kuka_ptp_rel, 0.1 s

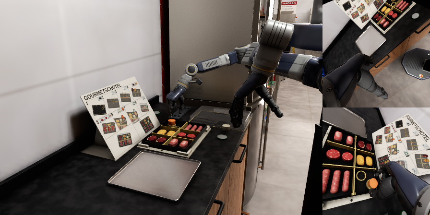R joints 84 86 -104 85 110 -44 -39, 476 -416 86, 0 0 -100, 88 48 0, 29, tips 15 16 124, 15 77 125, 6 43 74, -10 40 66, -22 39 59. L joints -61 97 59 125 -99 -114 -100, 303 185 272, -30 22 -93, -76 53 37, 96, tips 15 12 123, 21 -106 124, 4 -106 125, -13 -107 122, -28 -104 102. Torso joints 673. Base. Camera 624 888 549, -5 -95 -31, -100 7 -3

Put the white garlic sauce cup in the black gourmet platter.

R: PTP_REL {A1 1.51, A2 -0.32, A3 0.55, A4 0.88, A5 2.45, A6 -3.83, A7 -7.23}
R: GRIP(29.2)
L: PTP_REL {A1 0.05, A2 0.12, A3 -0.14, A4 -0.13, A5 -0.15, A6 -0.09, A7 0.01}
SET_torso({t1 -1.0})
